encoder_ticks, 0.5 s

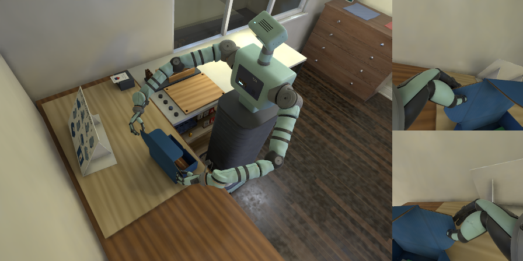R joints 72 41 -93 39 -2 41 138, 672 -175 990, -1 85 -52, 100 1 0, 19, tips 13 23 104, 17 54 105, 4 54 105. L joints 44 40 -37 67 112 -32 29, 637 158 1000, 11 -89 -43, -99 -12 0, 3, tips 14 -30 105, 18 -46 106, 4 -46 105. Torso joints 332. Base. Camera 962 585 2050, -42 -45 -79, -80 59 9
2865,2511,989,2497,2028,2509,3620,19,13,23,104,17,54,105,4,54,105,2550,2507,1632,2812,3322,1685,2378,3,14,-30,105,18,-46,106,4,-46,105,332,0,0,2048

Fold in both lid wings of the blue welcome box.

2874,2511,984,2530,2030,2474,3636,8,13,32,103,18,48,104,3,51,105,2573,2564,1542,2857,3190,1748,2514,15,12,-25,105,17,-53,106,3,-53,105,332,0,0,2048
